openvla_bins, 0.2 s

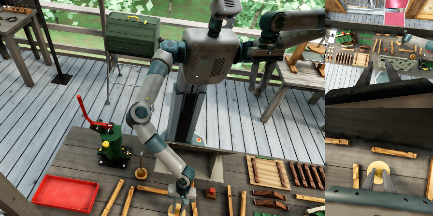R 75 520 1084, -11 85 51, -99 -15 3, 26. L 396 -82 900, -2 90 44, -99 5 -15, 44. Base. Camera 1206, 8 -69 -72

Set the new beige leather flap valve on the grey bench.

130 92 120 128 126 125 0 128 128 128 128 128 128 88 128 128 128
